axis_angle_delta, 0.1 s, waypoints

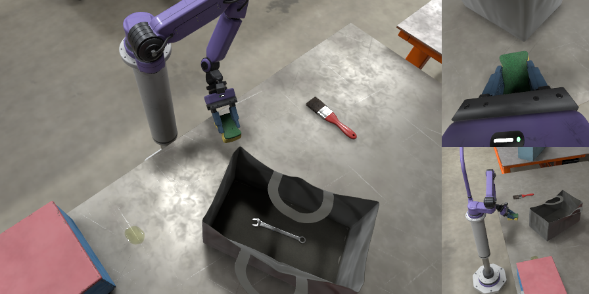R 322 85 89, 76 -25 -60, -29 -96 3, 49. Camera 774 -363 1045, -37 34 -86, 65 76 2

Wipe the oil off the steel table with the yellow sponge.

position: 1.0 -5.4 -0.3; rotation: 0.00 0.00 -1.00 7.0; gripper: 4.7
